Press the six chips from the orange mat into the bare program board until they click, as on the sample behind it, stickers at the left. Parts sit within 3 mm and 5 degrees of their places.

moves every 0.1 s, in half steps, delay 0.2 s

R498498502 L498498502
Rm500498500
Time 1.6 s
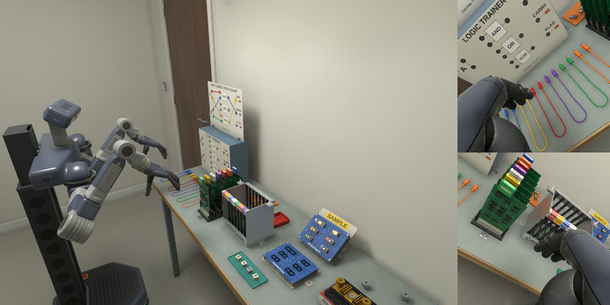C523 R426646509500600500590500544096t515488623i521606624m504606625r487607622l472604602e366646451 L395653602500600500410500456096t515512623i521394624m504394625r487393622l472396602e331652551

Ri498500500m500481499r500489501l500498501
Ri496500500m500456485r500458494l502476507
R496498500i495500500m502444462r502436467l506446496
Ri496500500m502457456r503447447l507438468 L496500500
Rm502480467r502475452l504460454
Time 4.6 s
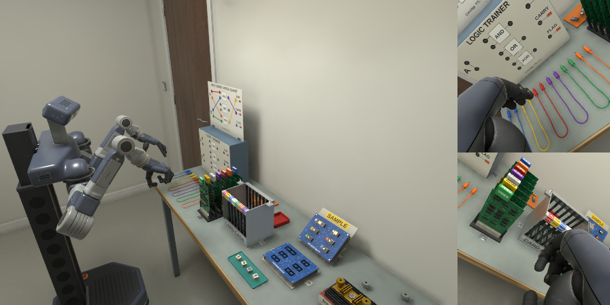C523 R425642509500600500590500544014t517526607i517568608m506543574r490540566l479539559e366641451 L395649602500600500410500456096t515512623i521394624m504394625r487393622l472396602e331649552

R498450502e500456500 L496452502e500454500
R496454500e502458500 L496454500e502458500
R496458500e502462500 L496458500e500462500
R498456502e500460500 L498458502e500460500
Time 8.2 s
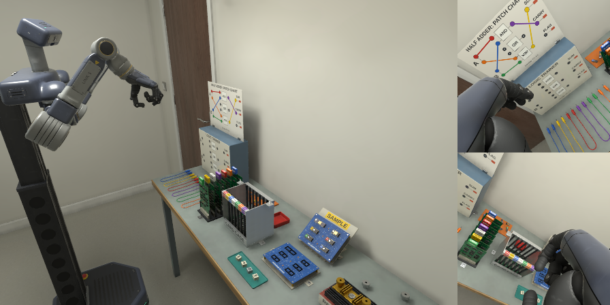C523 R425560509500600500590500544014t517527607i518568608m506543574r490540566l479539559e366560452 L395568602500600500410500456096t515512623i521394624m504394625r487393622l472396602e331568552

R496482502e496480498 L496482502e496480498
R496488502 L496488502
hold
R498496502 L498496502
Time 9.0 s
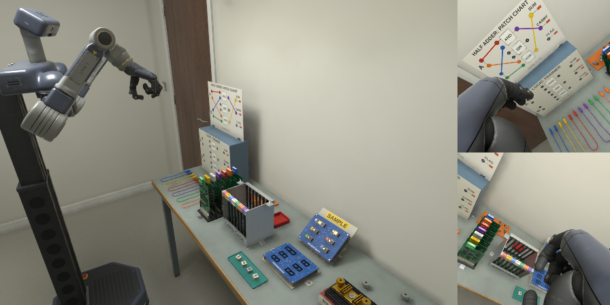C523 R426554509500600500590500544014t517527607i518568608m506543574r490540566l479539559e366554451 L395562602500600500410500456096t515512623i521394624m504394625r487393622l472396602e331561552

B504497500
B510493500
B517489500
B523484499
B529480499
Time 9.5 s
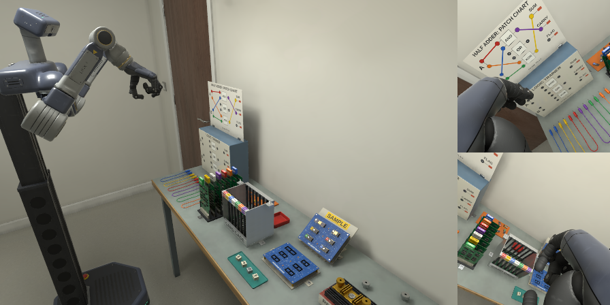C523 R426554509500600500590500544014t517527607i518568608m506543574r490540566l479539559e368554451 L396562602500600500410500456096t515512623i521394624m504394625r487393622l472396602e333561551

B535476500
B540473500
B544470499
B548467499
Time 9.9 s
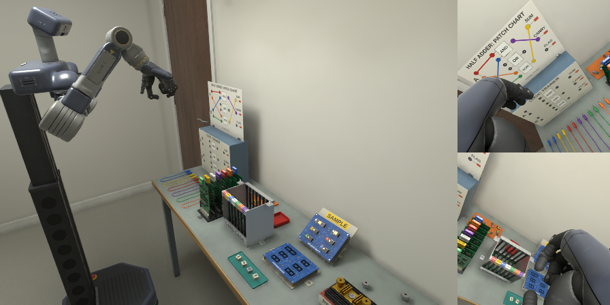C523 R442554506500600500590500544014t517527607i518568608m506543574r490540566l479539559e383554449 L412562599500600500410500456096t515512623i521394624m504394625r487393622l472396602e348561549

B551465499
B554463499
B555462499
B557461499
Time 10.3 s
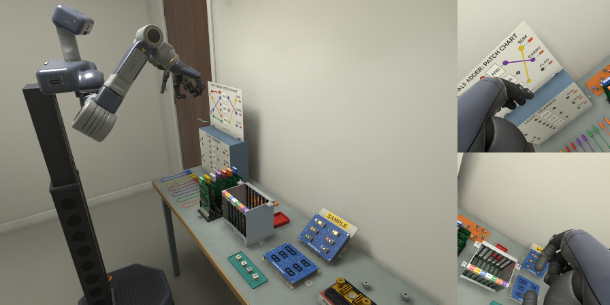C523 R468554502500600500590500544014t517527607i518568608m506543574r490540566l479539559e408554445 L437562595500600500410500456096t515512623i521394624m504394625r487393622l472396602e374561545

B557461499
B557461499
B555462499
B553463499
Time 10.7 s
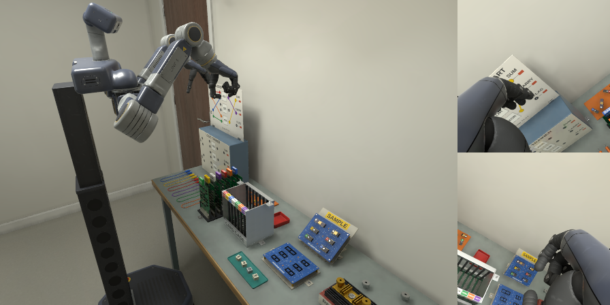C523 R499554497500600500590500543014t517527607i518568608m506543574r490540566l479539559e438554440 L468562590500600500410500456096t515512623i521394624m504394625r487393622l472396602e404561541

B550465499
B547468499
B543471499
B539474499
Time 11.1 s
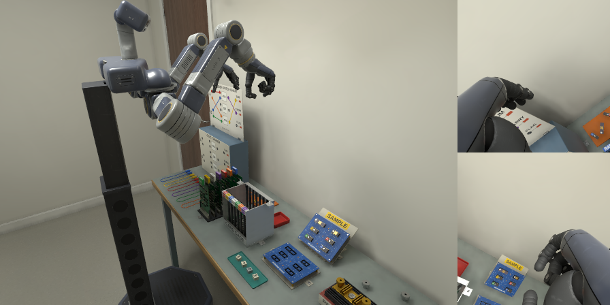C523 R527554492500600500590500543014t517527607i518568608m506543574r490540566l479539559e466554435 L498562585499600500410500457096t515512623i521394624m504394625r487393622l472396602e433561536

B534477500
B528481500
B521485500
B515489499
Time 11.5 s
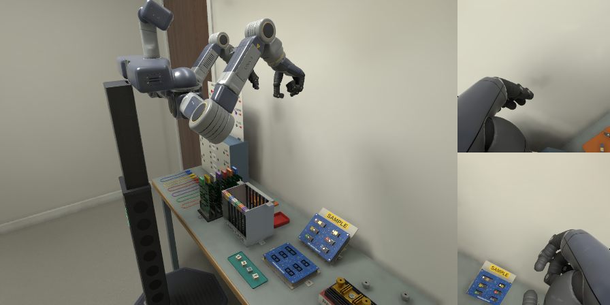C523 R548554489499600500590500543014t517527607i518568608m506543574r490540566l479539559e487553432 L519562582499600500410500457096t515512623i521394624m504394625r487393622l472396602e454561533

B509494499
hold
hold
hold
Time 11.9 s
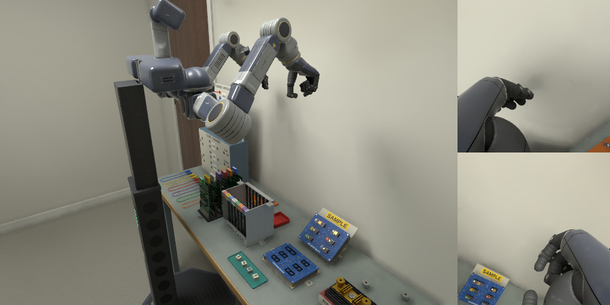C523 R557554487499600500590500543014t517527607i518568608m506543574r490540566l479539559e496553430 L528562580499600500410500457096t515512623i521394624m504394625r487393622l472396602e462561531

hold
hold
R501518512502496502500 L494498506500494500500
R494538526504492502500 L481494513500488500500
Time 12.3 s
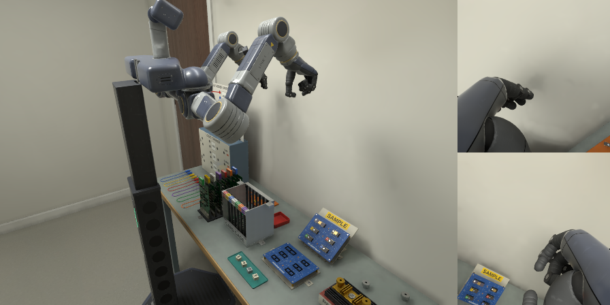C523 R556554488500600500590500543014t517527607i518568608m506543574r490540566l479539559e496553431 L526562581500600500410500457096t515512623i521394624m504394625r487393622l472396602e462561531

R490556539504488504500 L475492516500486500500
R487568549506486504500e506550504 L471490518500486500500
R486578557506486504500 L471490520500484500500
R486584559506484504500 L471490522500480500500e510510507
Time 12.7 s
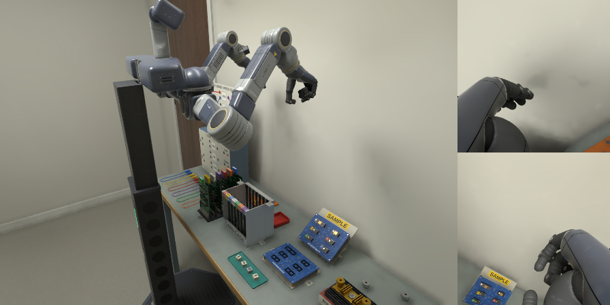C523 R556562492497600502588501548014t517527607i518568608m506543574r490540566l479539559e498560431 L524561583499600500413500450096t515512623i521394624m504394625r487393622l472396602e463562531

R486586559508484504500 L468490526500478500500
R486584559508484504500 L464488530500476500500
R484584559506484504500e501558518 L460486532500474500500
R482584559506484504500e499554520 L456486537500472500500
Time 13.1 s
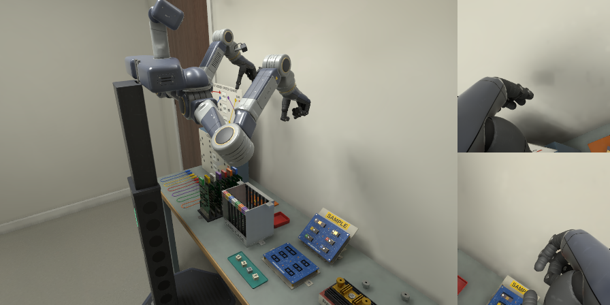C523 R554578504494600506582502557014t517527607i518568608m506543574r490540566l479539559e499573434 L519559587500600500420500440096t515512623i521394624m504394625r487393622l472396602e464563532

R482584559506484504500e500556524 L451486543500468500500e506488502
R482584561506484504500e500556526 L451486547500466500500e508486504
R482584561506484504500 L451486549500466500500e512486507
R498498502500500500500 L498500502500500500500
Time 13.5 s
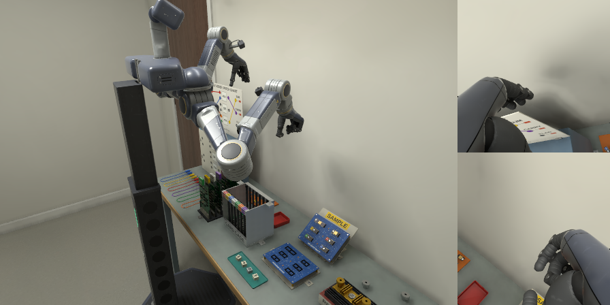C523 R551598517488599510574502567014t517527607i518568608m506543574r490540566l479539559e500586438 L511556594500600500434500425096t515512623i521394624m504394625r487393622l472396602e466562533

hold
R499480484
hold
hold
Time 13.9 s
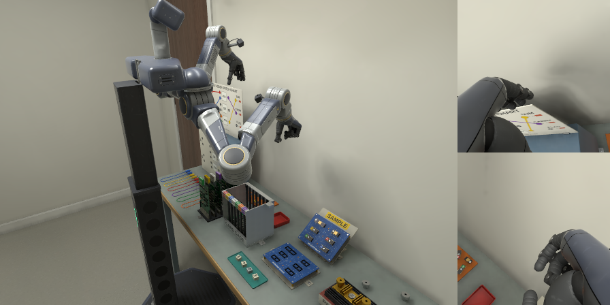C523 R550605522486598510571503571014t517527607i518568608m506543574r490540566l479539559e500589440 L507555599500600499443500418096t515512623i521394624m504394625r487393622l472396602e466560533

L496500506
L491498513500496500500
L487494519500494500500
L485492523500492500500
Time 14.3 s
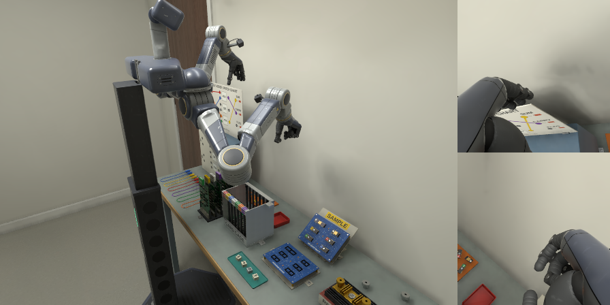C523 R549605522486598511571503570014t517527607i518568608m506543574r490540566l479539559e500589440 L507555598500600500442500418096t515512623i521394624m504394625r487393622l472396602e466560533

L480492529500490500500
L478492537500488500500e512482507
L475492545500486498500e511480509
L473492552500482500500e523484517
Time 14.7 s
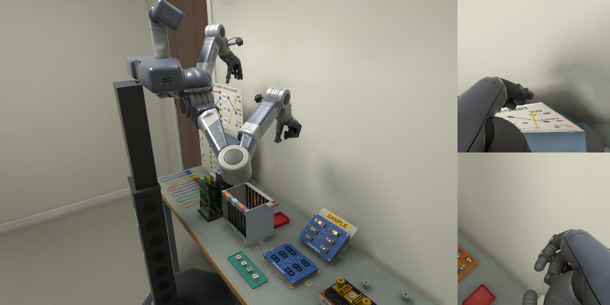C523 R549605522486598511571503570014t517527607i518568608m506543574r490540566l479539559e500589440 L504554603500600500448500415096t515512623i521394624m504394625r487393622l472396602e469559535

R496502504 L470490558500480500500e532482528
R493516516500496500500 L466488566500478500500e534478530
R490534527502494502500 L463490572500476500500e545484545
R486552539504490502500 L461492578500476500500
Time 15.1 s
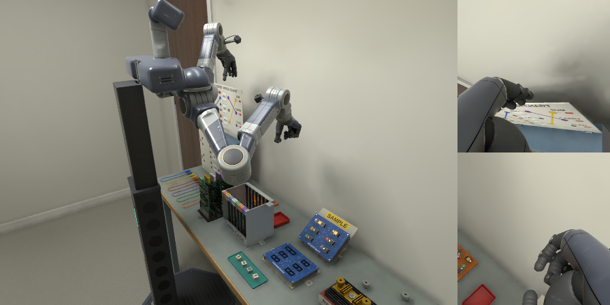C523 R549605522486598511571502570014t517527607i518568608m506543574r490540566l479539559e500590440 L499552614500600499459500409096t515512623i521394624m504394625r487393622l472396602e473554539

R485566549504488502500 L461492582500474500500e552488563
R483574555504488502500 L461492584502472500500e550490569
R480580559504486502500 L461494584502472500500e540484565
R480582561506486504500 L463496580500474500500
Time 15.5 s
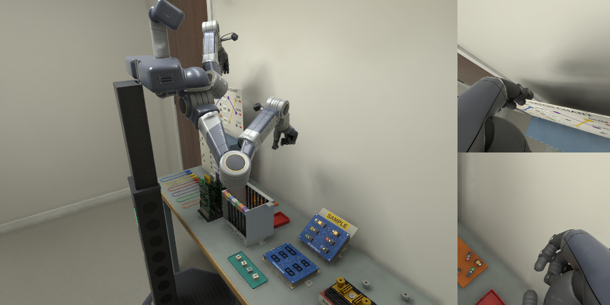C523 R547617530483598512566502575014t517527607i518568608m506543574r490540566l479539559e500596444 L491550631501600499478499403096t515512623i521394624m504394625r487393622l472396602e484550551

R480582559506486504500e502534532 L465496574500476500500
R480580559504486502500 L470498568502478500500
R480580561504486502500 L472500562502480500500
R480582561504486504500 L475500555500482500500
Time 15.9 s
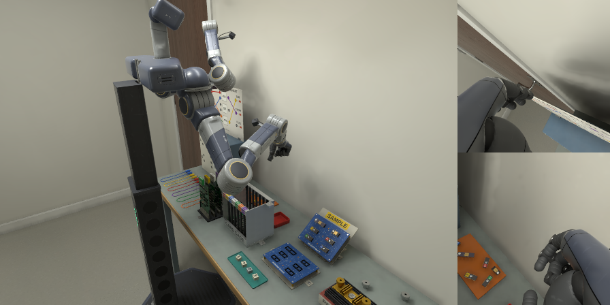C523 R544633542479597513558502581014t517527607i518568608m506543574r490540566l479539559e499605451 L484549647500600499495499400096t515512623i521394624m504394625r487393622l472396602e492546565

R480582561504486504500 L479500547500484500500
R480580561504486504500 L484500539502488500500e508496531
R480580559504486504500 L484500533502490500500e504492524
R480580559504486504500 L486500527500490500500
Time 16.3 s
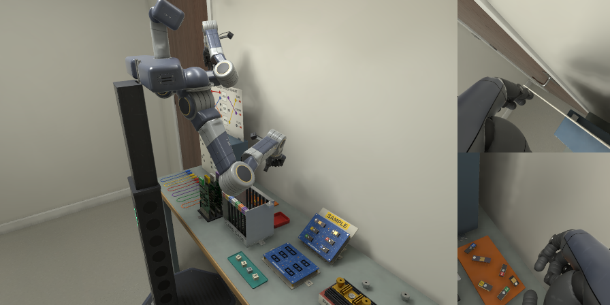C523 R539654557474596513547501588014t517527607i518568608m506543574r490540566l479539559e501612461 L479549661500600499512499401096t515512623i521394624m504394625r487393622l472396602e496544577

R480580561504486504500 L489502521500492500500
R482580561504486504500e524514560 L491500513
R482580561504486504500e528510566 L496500504
R482580561504486504500e523510574
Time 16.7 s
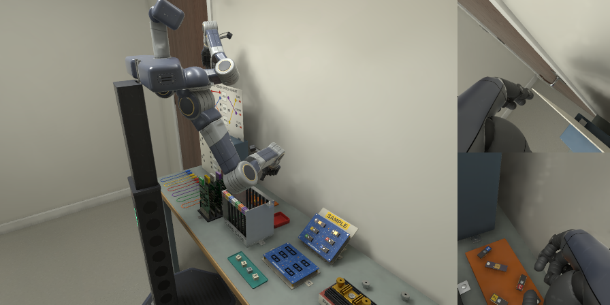C523 R535672570468594512537501593014t517527607i518568608m506543574r490540566l479539559e505617473 L476550667500600500519500402096t515512623i521394624m504394625r487393622l472396602e496543582

R482578559504486504500e519508581
R485570551504488504500e515504581
R489560543504492502500e509500575
R492546530502494500500e504500560
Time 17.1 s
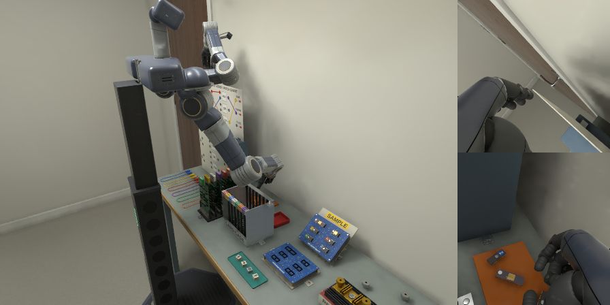C523 R531689582463593510527501596014t517527607i518568608m506543574r490540566l479539559e510619489 L476550668500600500519500402096t515512623i521394624m504394625r487393622l472396602e497543582

R495532516502498500500e501500542
R498516508502500500500e501500522
L496498498
hold
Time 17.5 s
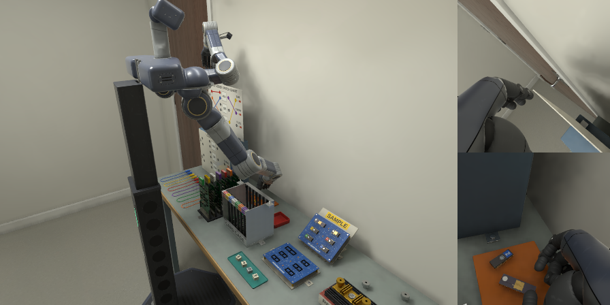C523 R529702591460591508520500598014t517527607i518568608m506543574r490540566l479539559e511619502 L476550668500600500519500402096t515512623i521394624m504394625r487393622l472396602e497543582

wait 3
R498498498
L496498498
R498498498
R498498498
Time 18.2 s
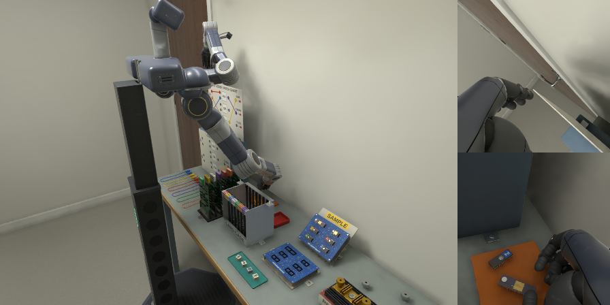C523 R529703591461591509520499598014t517527607i518568608m506543574r490540566l479539559e511619503 L476550668500600500519500402096t515512623i521394624m504394625r487393622l472396602e497543582

hold
hold
R496514498
R494528496
R496520496
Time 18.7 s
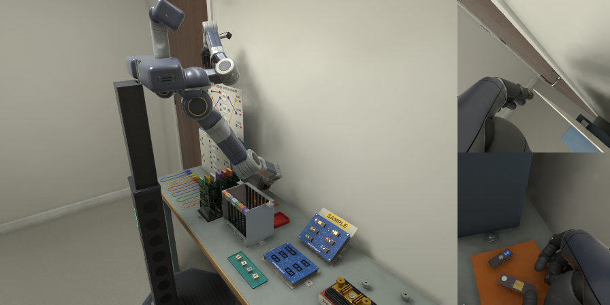C523 R529703591461591509520499598014t517527607i518568608m506543574r490540566l479539559e511619503 L476549668500600500519500402096t515512623i521394624m504394625r487393622l472396602e497543582

R498508498 L496500500
R498512498
R496520498
R496514500
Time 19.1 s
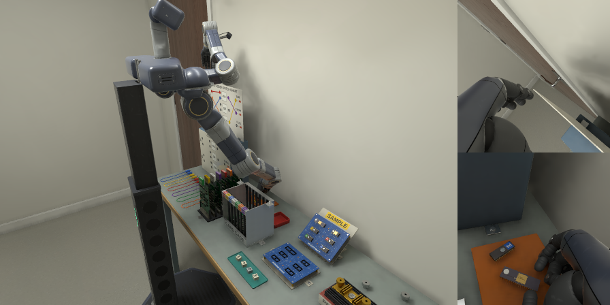C523 R528708590461591509520499598014t517527607i518568608m506543574r490540566l479539559e510620506 L476550668500600500519500402096t515512623i521394624m504394625r487393622l472396602e497543582

hold
R496504498
hold
Rt500504500i500496500
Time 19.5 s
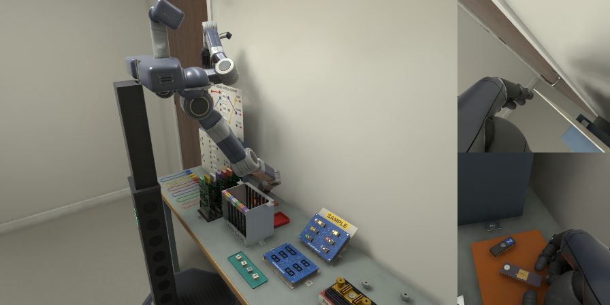C523 R528710590460591509520499598014t518527606i518568608m506543574r490540566l479539559e510620508 L475549668500600500519500402096t515512623i521394624m504394625r487393622l472396602e497543582

Ri500495500
hold
Ri500495500
R496502498
Rt499503500i500495500
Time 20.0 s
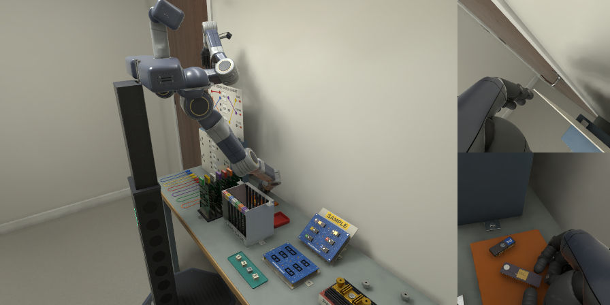C523 R529710590461591509520499598010t518529606i518564608m506543574r490540566l479539559e510620509 L476550668500600500519500402096t515512623i521394624m504394625r487393622l472396602e497543582

Ri500495500
Rt499503500
Rt500503500i501495500
Rt499499500i500499499
Rt500502499i501497498m500500499r500500499l500500499
Rt500505498i501494497m500500497r500500497l500500497
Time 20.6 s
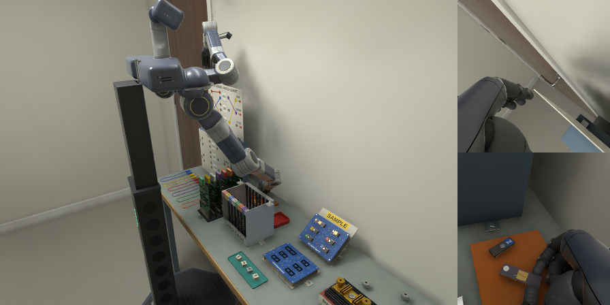C523 R529710591461591509521499598005t518532606i518560608m506543574r490540566l479539559e510620508 L476550668500600500519500402096t515512623i521394624m504394625r487393622l472396602e497543582

Rt500507498i501493497
Rt500506498m500500497r500500497l501501497
Rt500507497i501492496m500500497r500500497l501501498
Rm500500497l501501498
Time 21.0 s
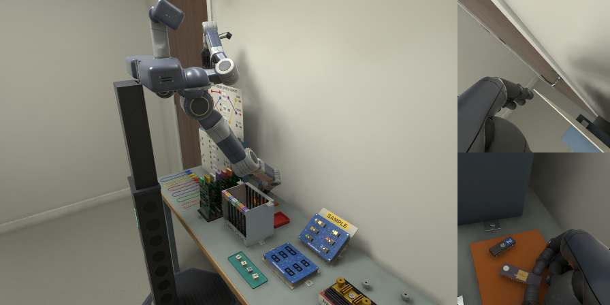C523 R529710591461591509520499598004t518533606i518560608m506543571r490540563l478539557e509620508 L476550668500600500519500402096t515512623i521394624m504394625r487393622l472396602e497543582

Rm500500497r500500497l500500498
hold
Rm500500497r500501497l500500498
R498496498
R498490498m500500497r500501498l500501498
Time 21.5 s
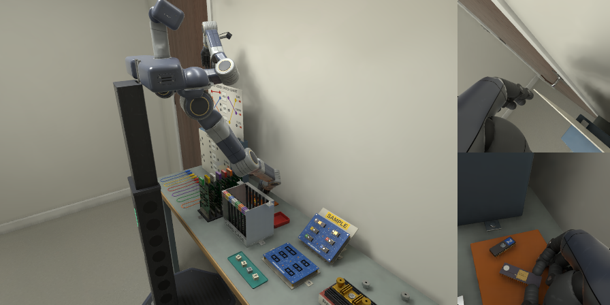C523 R528710590461591509520499598004t518533606i518560608m506543567r490540559l478540554e509620508 L476550668500600500519500402096t515512623i521394624m504394625r487393622l472396602e497543582

R498482498t500505498i501492497m500501498r500501498l500501498
R496478498t500503499i501495498
R496484498t500502499r500502500
Rl501500501
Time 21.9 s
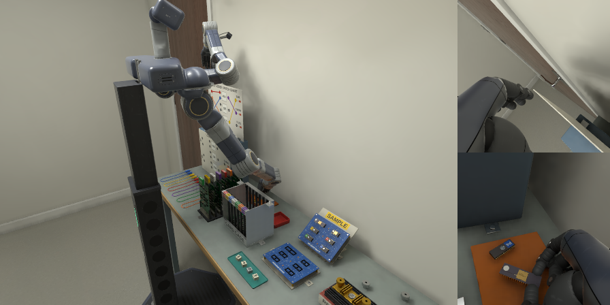C523 R529707590461592509520499598004t518533606i518560608m506544564r490541557l478541551e510620506 L476550668500600500519500402096t515512623i521394624m504394625r487393622l472396602e497543582

Rm500500501
Rr500500501
R500494500
R502478494
R505458486500502500500
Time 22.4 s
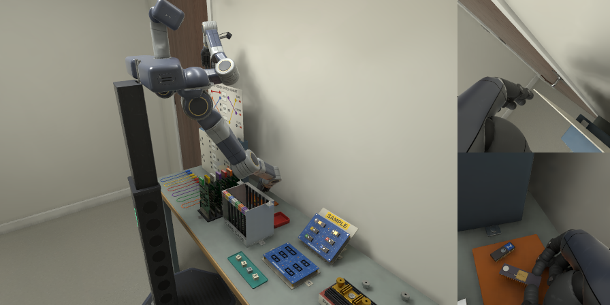C523 R528706590461591509520499598004t518533606i518560608m506544564r490543557l479541552e510620505 L476549668500600500519500402096t515512623i521394624m504394625r487393622l472396602e497543582

R514446467500506500500e506494440
R525442445500510500500
R537448426498514500500
R539458414498518500500t500504498i501495497
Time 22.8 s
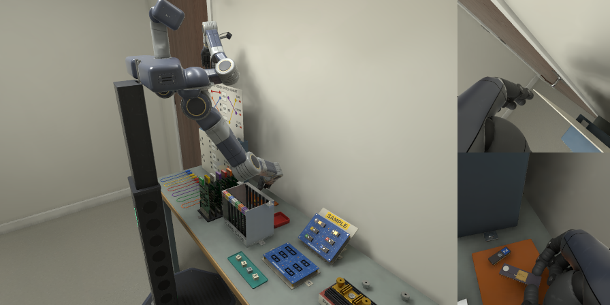C523 R530698587461592510523499597004t518533606i518560608m506544564r490542558l479541552e510620496 L476550668500600500519500402096t515512623i521394624m504394625r487393622l472396602e497543582

R540468408498518500500i501494497m500500499r499500499l500500499e472498434
R540474406498518500500t500505497i501493496e474494440
R538480402500518500500t500506497i501492496m500501499r500501498e469496446
R536484402500518500500t500507497m500501499r500501499
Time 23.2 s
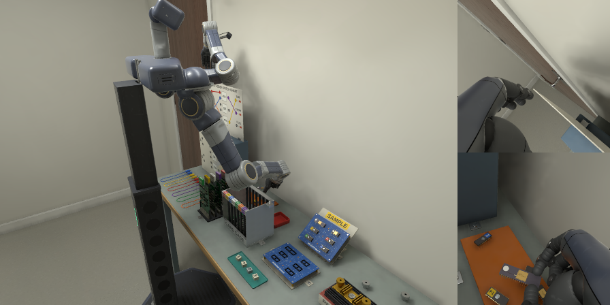C523 R539689569463592514535500594004t518533606i518560608m506544564r490542558l479541552e505620479 L476549668500600500519500402096t515512623i521394624m504394625r487393622l472396602e497543582

R532488400498518500500
R528492400498518500500
R526496399500518500500e468494466
R522498399500518500500e472492468
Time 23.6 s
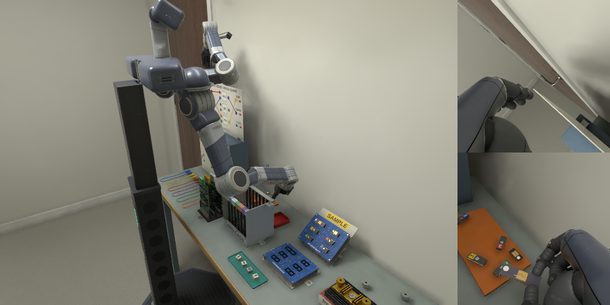C523 R548685547466592519548500588004t518533606i518559608m506545563r490543556l478541551e496619468 L476549668500600500519500402096t515512623i521394624m504394625r487393622l472396602e497543582

R518502397498520502500t500504498i501494497e470494474
R517506395498520500500t500502499i501496498e469494478
R513508395500520500500m500499501e471496482
R509512396500522500500r500499501l500500501e473496486
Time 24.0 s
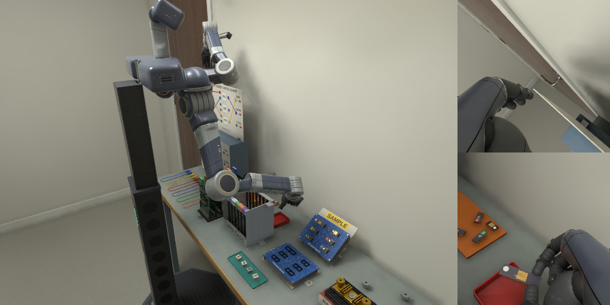C523 R553685528469592523559500581004t518533606i518559608m506545563r490543556l478541551e487618461 L476549668500600500519500402096t515512623i521394624m504394625r487393622l472396602e497543582

R504518398500522500500m500499502e477498489
R500522398502522500500e481498491
R496528402502522500500e486498495
R492534405500522500500e492498498
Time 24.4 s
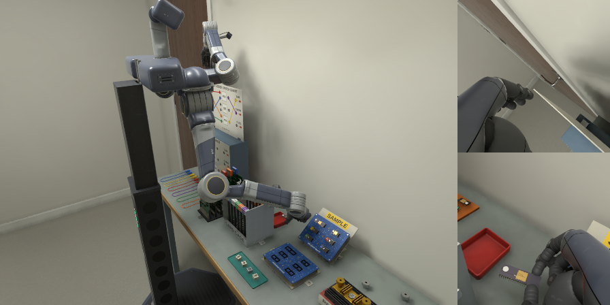C523 R557688501473592529573500568004t518533606i518560608m506544564r490542557l478541552e481618458 L476549667500600500519500402096t515512623i521394624m504394625r487393622l472396602e497543582

R489540417502520500500e502500500
R488542433502516500500
R491538457500510502500
R493530480500506500500
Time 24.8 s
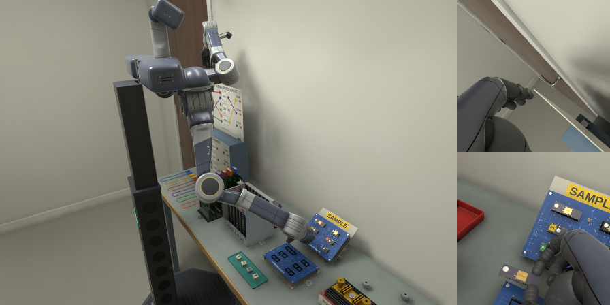C523 R556696480479591535583499555004t518533606i518560608m506544565r490542557l478541552e478617457 L476549667500600500519500402096t515512623i521394624m504394625r487393622l472396602e497543582

R497516492
R498504500
hold
Rr500500501
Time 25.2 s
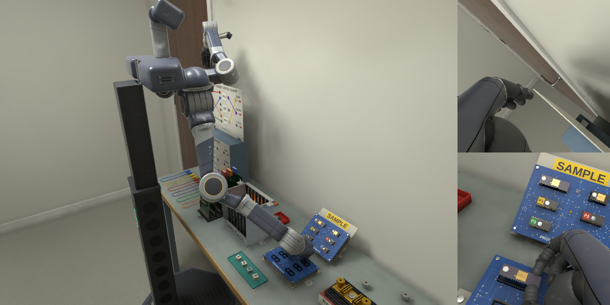C523 R555703474480591537586498550004t518533606i518560608m506544565r490542557l478541552e481618459 L476549667500600500519500402096t515512623i521394624m504394625r487393622l472396602e497543582

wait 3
R498498502
hold
hold
R496500502500502504500
R494502504
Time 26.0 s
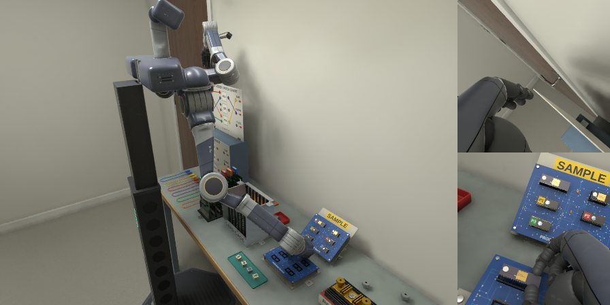C523 R555703474480591537586499550004t518533606i518560608m506544565r490542558l478541552e481618459 L476549668500600500519500402096t515512623i521394624m504394625r487393622l472396602e497543582

R494504502498502502500
R496504502
R498504502
R498502500
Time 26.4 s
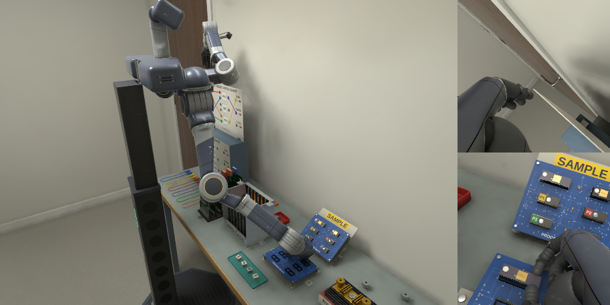C523 R554704474479591536587501549004t518533606i518560608m506544565r490542558l478541552e481618459 L476549667500600500519500402096t515512623i521394624m504394625r487393622l472396602e497543582

hold
Rt500503498i500495498r500500499
Rt501504498m500500499r500501499
Rt501505497i501494497r500501498l501500499
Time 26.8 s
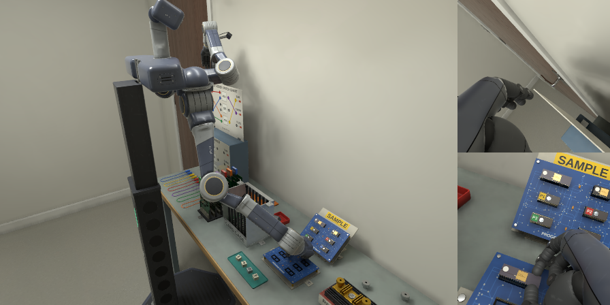C523 R554704474479591536587501549004t518533606i518559608m506544565r490542558l478541552e482618459 L476549668500600500519500402096t515512623i521394624m504394625r487393622l472396602e497543582

Rt500504498i501495498l500500499
Rt500501499i500498499r500499500l500501500
Rt500499500i500501500m500500501r500499501l500500501
R498498502t500497501i500502500
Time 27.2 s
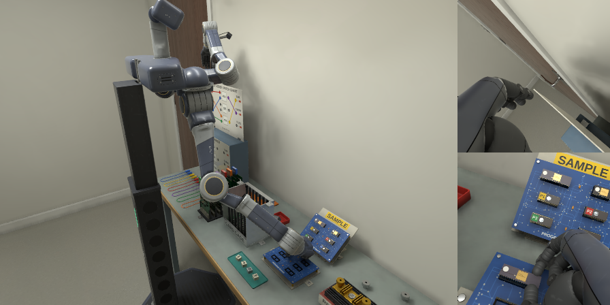C523 R554704474479591536587501549004t518533606i518559608m506544564r490543556l478541551e482618459 L476549668500600500519500402096t515512623i521394624m504394625r487393622l472396602e497543582

R498496502t500496501i500504500
R498494502t499495500i499505500
R498488502t499496500i499506500m500499504r500500503l500500502
R497470512500494500500m500500506r500500504l501498505
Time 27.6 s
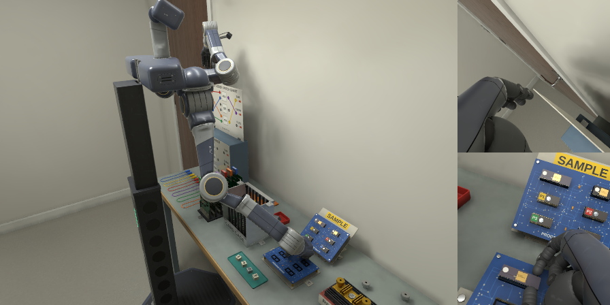C523 R554704474479591536587501549009t518530607i518562608m506544565r490542558l478541552e481618459 L476549667500600500519500402096t515512623i521394624m504394625r487393622l472396602e497543582

R498452524498488500500m500499507r500499503
R501450544496478498500m500500505r500500502l500500503e493492486
R502458564494470496500m500500503r500500502l500500502e509490487
R501468574494466496500m500500502r500500502l500500502
